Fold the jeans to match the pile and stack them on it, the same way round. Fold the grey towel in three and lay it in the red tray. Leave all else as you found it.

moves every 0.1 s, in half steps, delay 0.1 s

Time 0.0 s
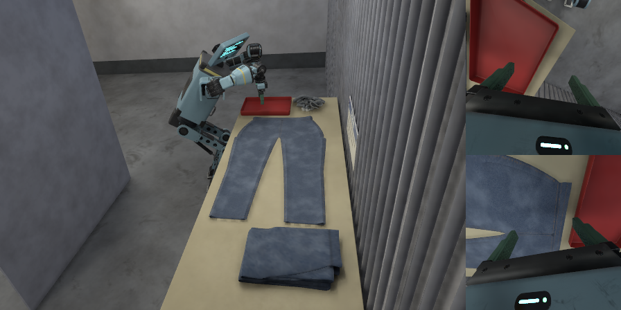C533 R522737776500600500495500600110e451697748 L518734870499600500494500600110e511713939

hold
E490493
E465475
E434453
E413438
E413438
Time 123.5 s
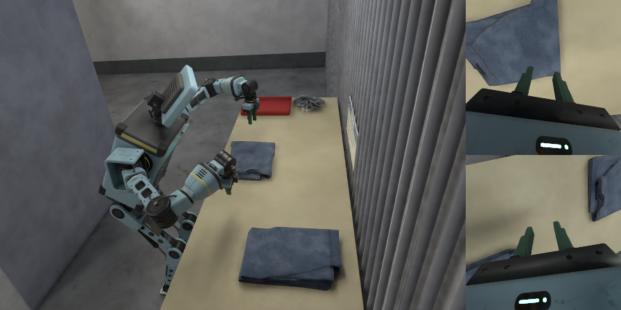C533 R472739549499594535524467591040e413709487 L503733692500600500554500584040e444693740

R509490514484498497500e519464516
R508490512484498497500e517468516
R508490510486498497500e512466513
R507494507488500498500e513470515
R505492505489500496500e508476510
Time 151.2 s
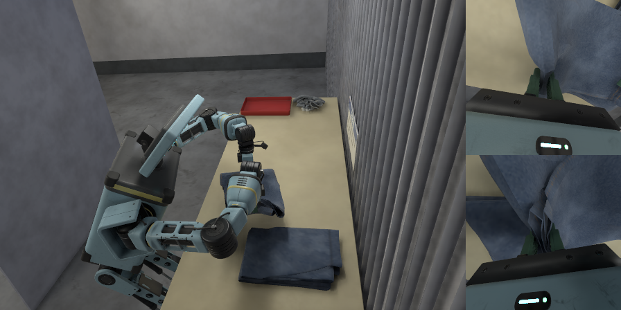C533 R498739511500599514497486599022e468696433 L493740566500599483504483402014e450695639

hold
hold
hold
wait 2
B507498500
B521495500
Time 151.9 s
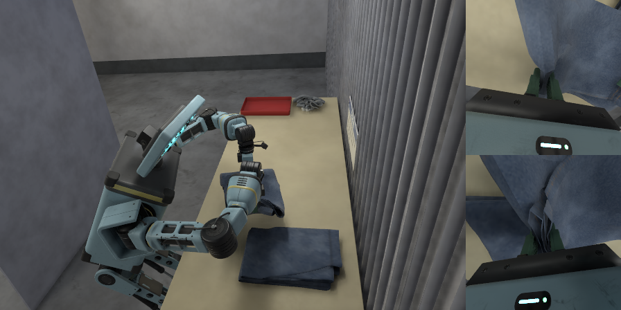C533 R498739511500599514497486599022e468696433 L493739566500599483504483402014e450695639

B534493500
B540491500
B535492501
B521495501
R490494501
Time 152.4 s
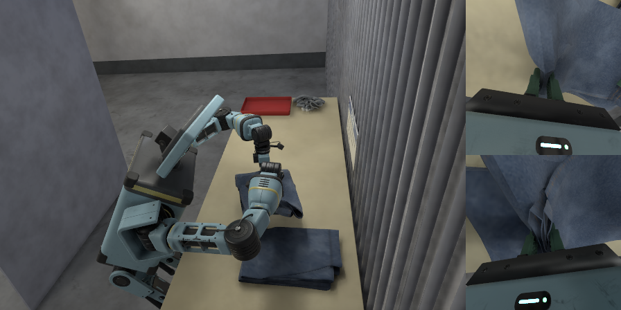C533 R517740508499599514497486599022e487696430 L513740562499599483504483402014e468695636

hold
hold
hold
hold
hold
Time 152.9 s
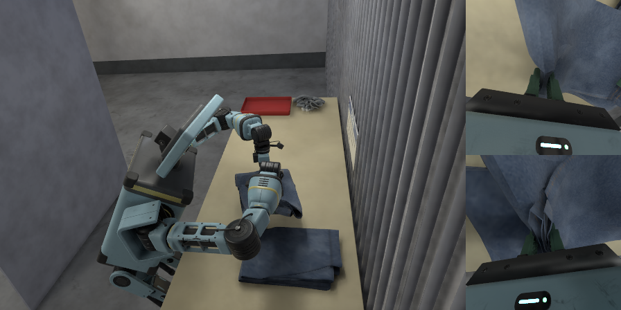C533 R516740508500599514497486599022e486696430 L511740563500599483504483402014e467695636

hold
R498498501 L498498501
hold
hold
hold
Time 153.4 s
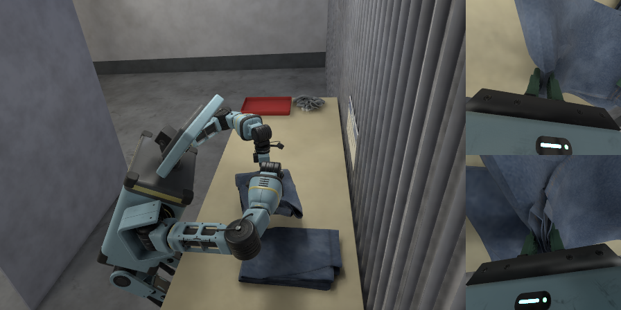C533 R516740508500599514497486599022e487696430 L511740563500599483504483402014e467695636

hold
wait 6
R506492492500496500500 L496494493500496500500
R514486483498490501500 L493488485498490501500
R522480476497484499500 L488480474498482501500
R527478473497480499500 L484476469498478501500
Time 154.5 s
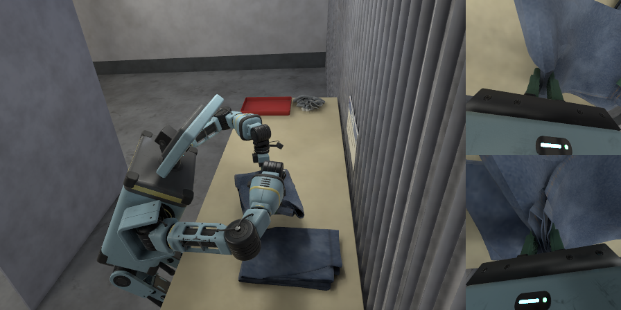C533 R518738506499599514492486599022e486696430 L510738560501598482509482402014e468695635

R530478470496478499500 L485476465498478501500
R530480470496478499500 L486480462496476501500
R527484473497478499500 L486484462496476501500
R527486473497478499490 L486486462496478501500e509482481
R528490475495478497500 L486490462496478501500e507478481
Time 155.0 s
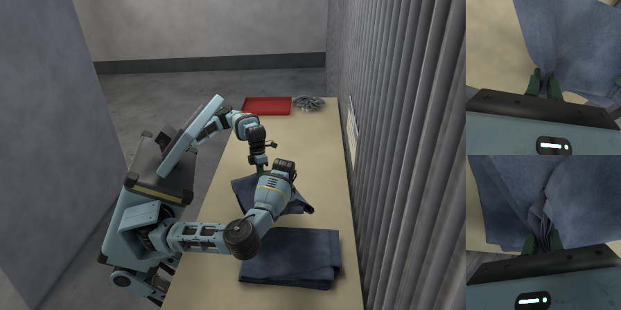C533 R525733498496599511471488595020e486695429 L506733550504598480530480407014e470691631

R528492476495478497500 L487492460496476501500e510484478
R528494476497478499500 L487496458497476503500
R526494477497478499500 L486496456497478503500
R527496479497478497500 L488496456496478501500
R526496481497478497500 L488494456496478501500
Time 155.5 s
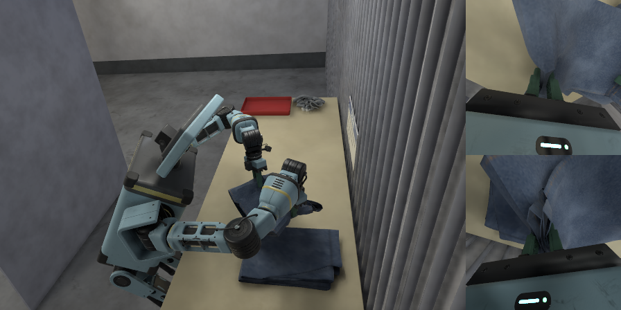C533 R533732492495600508451491586019e486694430 L502732539507597478550478416014e473687624

R524496482497478497500 L488496454496478501500
R524496482497476499500 L489496453496476501500e511482463
R526498481497476499500 L489498453496476501500e509480463
R524498482497478497500 L489498453496478501500e510482459
R522496485497478497500 L491498451496478501500
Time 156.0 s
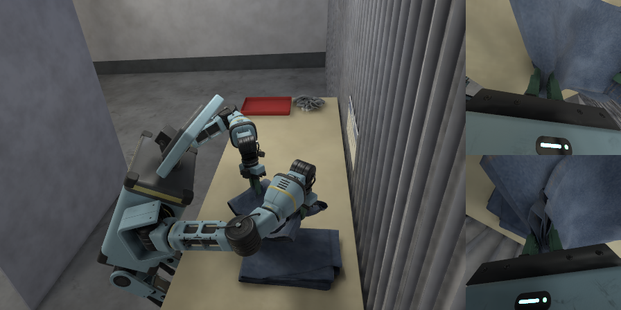C533 R540732486495600505433493574018e487694433 L500732526511597477567476430014e477684615

R522496485497476497500 L493498450496476501500
R522496485497476497500 L493496450496476501500
R520498485497478497500 L493496450496478501500
R519498486499478496500 L494498447494478502500
R519498486499476496500 L494498447494478502500e504486453
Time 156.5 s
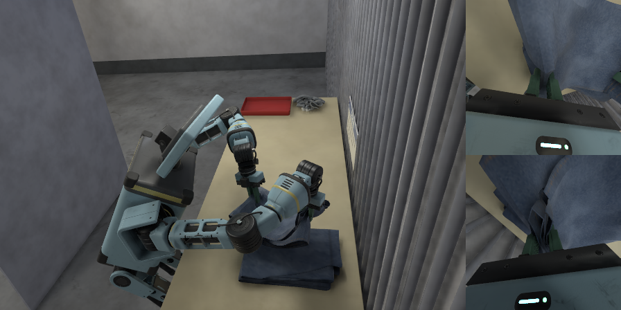C533 R545732482496600502418496557018e488694435 L498732512514596477581476447014e480680603

R517498488499476498500 L494498447496478501500
R515498489497478499500e498490507 L496498447496478501500
R515498489497478497500 L498498448494478500500
R515498489499476496500 L500498448494476500500
R513500489499476496500 L500500446496476501500
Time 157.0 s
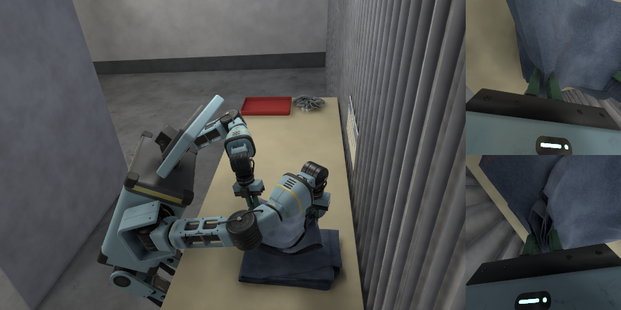C533 R550732479498600501408498538018e488693437 L497732497518596477591475466013e481678589

R513500489499478498500 L500500446496478501500
R510500491499482498500 L501500456496484499500e495492458
R507498496499488498500 L501498470496488499500
R504498499499494498500 L500498485
L499498496498498501500
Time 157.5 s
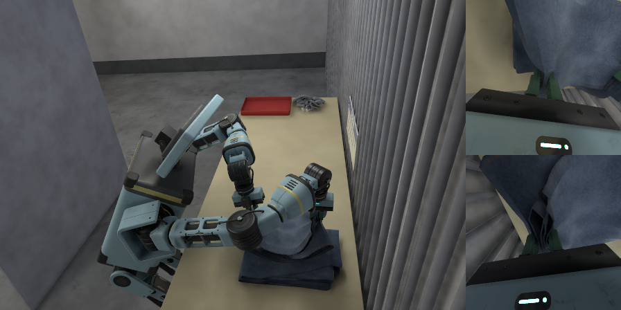C533 R553733476500600500403500522018e488693438 L497733486522595478595474482013e480676575

hold
R500496500
hold
hold
E500504
L500498500 E500516
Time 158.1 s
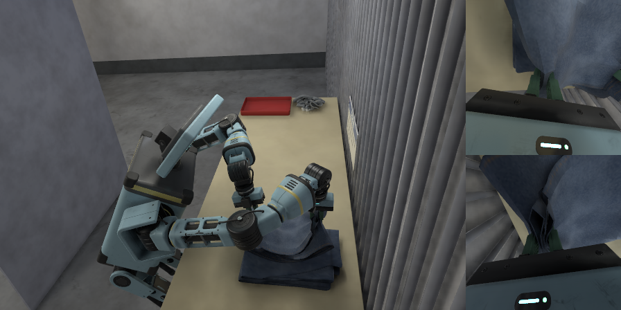C533 R553733476500600500403500523018e488693438 L497733486521595478595474483013e480677575

E500525
E500522
hold
hold
hold
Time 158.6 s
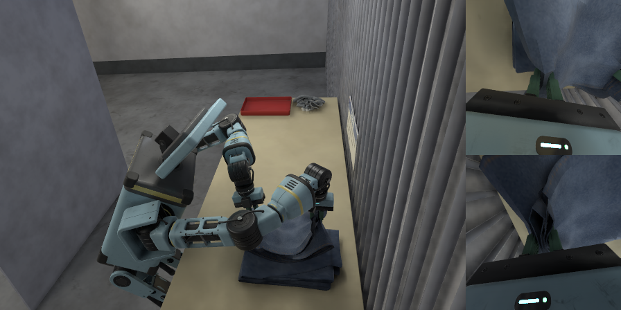C533 R553733476500600500403500523018e488693438 L497733486521595478595474483013e480677575

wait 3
R500506500 L498506501
R500514500 L498514501502500499500
R500524500500498500500 L497524499504498499500
R500532500 L497532499504498499500
R500536500 L497534499
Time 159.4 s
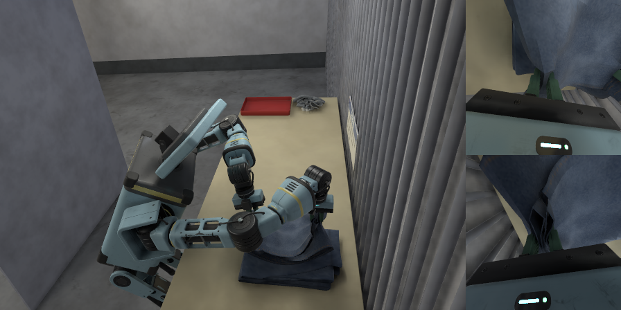C533 R553737477500600500402500522018e489696437 L497737486522595480595474483013e481679574

R502534499 L498534501502500499500
R503534501501498497500 L498534501504498499500e501506489
R501534502 L496534501504498499500
R500534500 L496534499503500497500
R502534499 L496536499504500499500
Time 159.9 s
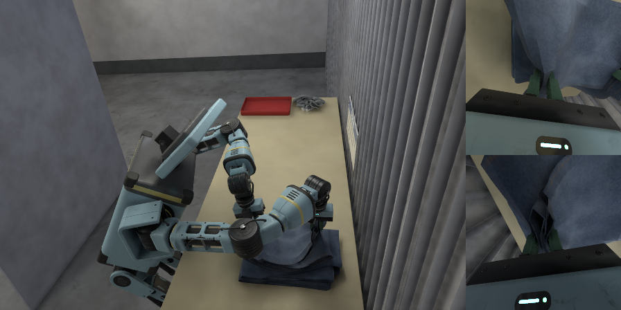C533 R553746477500600500402500521018e489701435 L497746486523596483595474482013e481681572

R504534501 L496534501504498499500
R504534501 L496534501504498499500
R504534501 L494534502
R506536500 L494534502504498499500e501510489
R508536500 L492536502504498499500e500510487
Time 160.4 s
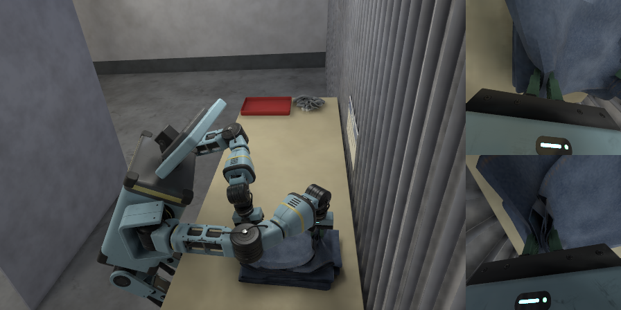C533 R554756476501600500402501522018e489706435 L496756486524596486595473482013e482686569

R508532500e502510508 L492534502504498499500e500510487
R504528501e502508506 L492528502e500508494
R504520501e499508503 L495520504502500499500
R502514499501498502500e501506504 L499512503
L500504500
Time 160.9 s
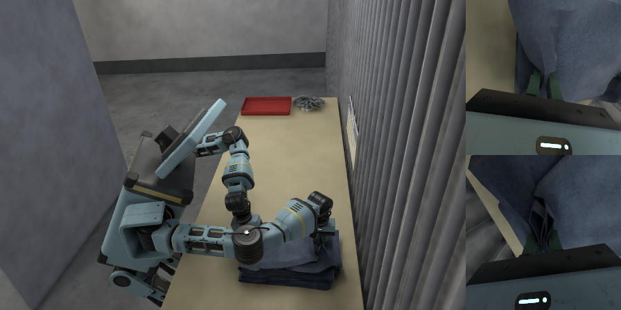C533 R556764476501600500402501522018e490709437 L494764486525596489595473482013e482688566

hold
hold
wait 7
R499504498501502502517 L501496502502500506517
R501500497501502502540 L499490503505500509540
R510498497497502499540 L492490502504500507540
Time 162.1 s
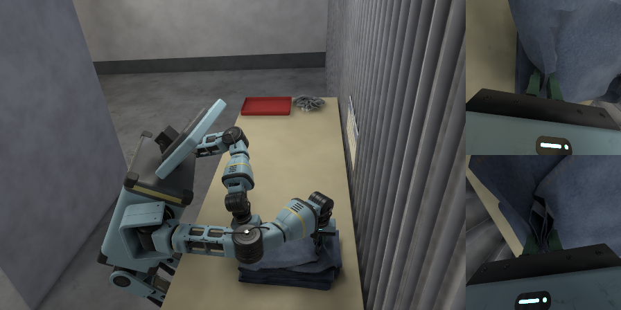C533 R556764476500600500402500522018e490709437 L494764486524597489595474481018e482688566

R513496496499500496540 L488494502502500506540
R516496497499500496500 L484496503500500506528
R517498495499500496500 L482496503500500506500
R520498496498500494500 L482496503502500506500
R517498495 L484498503502500506500
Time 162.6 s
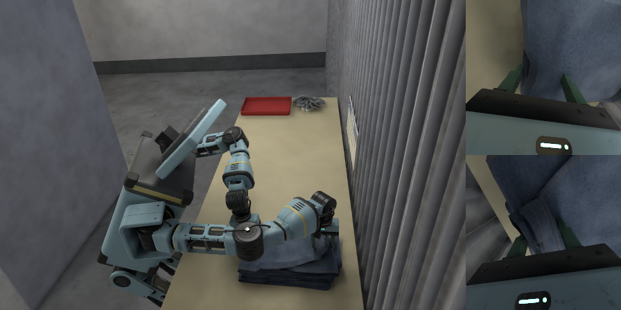C533 R560763475503600499402503522058e491709440 L490762487518598491596481481075e482688567

R510498497 L490500501
R504500501499500498500
L500500500
hold
R499500498
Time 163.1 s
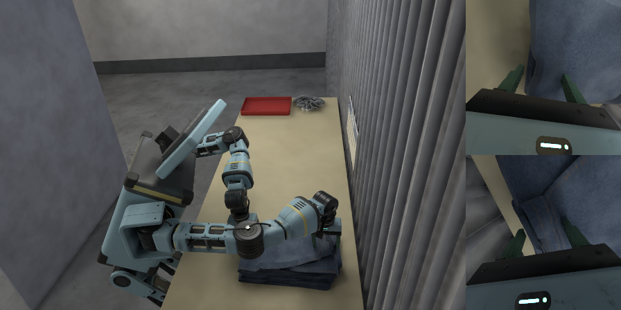C533 R562763475505600499403505522075e491708442 L488762488515599492597483480075e483688567

hold
hold
hold
L499500498
hold
hold
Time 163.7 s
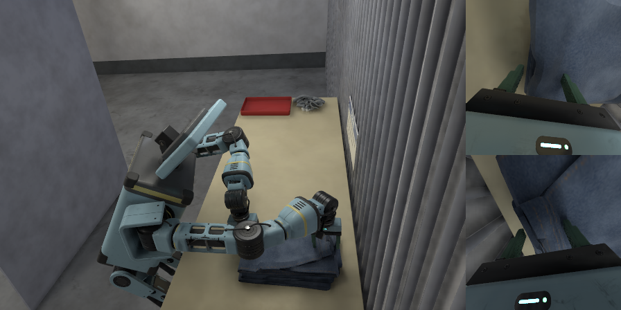C533 R562763474505600499403505522075e491708441 L488762487515599492597483480075e482688567

hold
R500482500 L498484501497500503500
R500462500499500498500 L496464501495500504500e498482515
R500438500501500496500 L495440504490500503500e496468528
R497424499501500496500 L497426509489498506500
R490430495499502498500 L503432524492492509500
